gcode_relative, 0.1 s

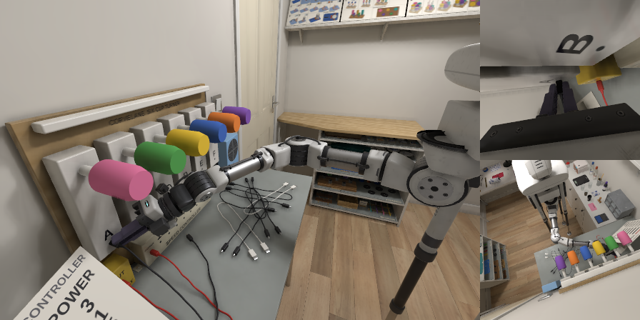R 923 367 1004, 61 68 -40, -1 -50 -87, 12. Base. Camera 503 604 1391, 36 -83 -43, -92 -39 -2

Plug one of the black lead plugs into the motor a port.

G91 G1 X0.0 Y0.0 Z0.0 A0.0 B0.0 C0.0 S24.8
M100 (base) -0.4 -0.2 0.0
